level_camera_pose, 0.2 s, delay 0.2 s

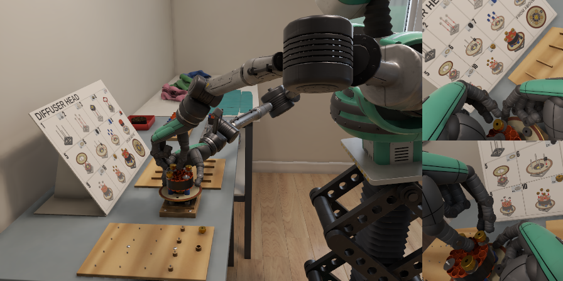R -87 418 845, -9 50 -86, -100 -2 9, 47, tips 17 5 124, 15 89 125, 6 44 74, -10 40 66, -21 39 59. L -105 364 839, 1 100 0, 93 -1 -38, 21, tips 15 -29 124, 24 -65 126, 6 -65 125, -10 -40 66, -22 -39 59. Base. Camera 1296, -1 34 94, 100 2 0
R478604461491550414400498509047t500500500i500500500m500500500r500500500l500500500 L474591460501600500593499462021t500500500i500500500m500500500r500500500l500500500 B500500500

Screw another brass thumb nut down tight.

R478605461492551414400499509045t499500500i498499500 L473591460501600500587499550022i500501500
